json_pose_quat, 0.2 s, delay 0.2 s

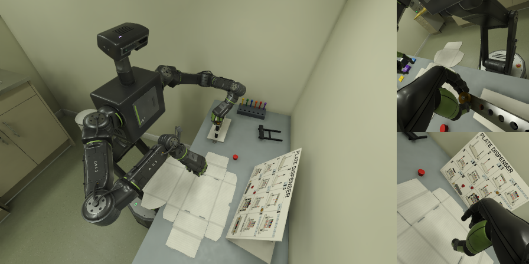R 414 -105 172, 0 0 -100, 94 33 0, 28, tips 15 17 124, 15 76 125, 6 43 74, -10 40 66, -21 39 59. L 367 272 149, 0 0 -100, 54 84 0, 18, tips 13 -29 124, 23 -60 124, 6 -63 125, -10 -43 56, -22 -42 51. Base. Camera 616 -516 897, -30 63 -72, 90 44 1
{"right": {"position": [0.414, -0.105, 0.172], "rotation": [0.001, -0.577, -0.817, 0.001], "gripper": 0.028, "thumb": [0.015, 0.017, 0.124], "index": [0.015, 0.076, 0.125], "middle": [0.006, 0.043, 0.074], "ring": [-0.010, 0.040, 0.066], "little": [-0.021, 0.039, 0.059]}, "left": {"position": [0.367, 0.272, 0.149], "rotation": [0.001, -0.282, -0.959, 0.002], "gripper": 0.018, "thumb": [0.013, -0.029, 0.124], "index": [0.023, -0.060, 0.124], "middle": [0.006, -0.063, 0.125], "ring": [-0.010, -0.043, 0.056], "little": [-0.022, -0.042, 0.051]}, "base": [0.000, 0.000, 0.000]}

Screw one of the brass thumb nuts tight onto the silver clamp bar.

{"right": {"gripper": 0.027, "thumb": [0.015, 0.016, 0.124], "index": [0.015, 0.077, 0.125]}, "left": {"rotation": [0.002, -0.283, -0.959, 0.001], "gripper": 0.025, "thumb": [0.013, -0.024, 0.124], "index": [0.024, -0.065, 0.125], "middle": [0.006, -0.068, 0.126], "ring": [-0.011, -0.043, 0.056], "little": [-0.021, -0.041, 0.052]}}
